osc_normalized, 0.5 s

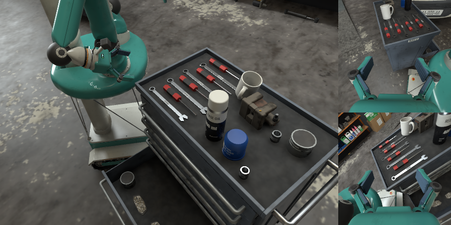R 174 -461 1041, 86 20 -47, 4 -94 -33, 96. L 403 29 1046, 23 -84 -50, -97 -21 -10, 96. Camera 254 -1184 1574, 4 67 -74, 99 -12 -6

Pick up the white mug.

[0.174, -0.046, -0.054, -0.013, 0.029, -0.097, -1.00, 0.000, 0.000, 0.000, 0.000, 0.000, 0.000, -1.00]
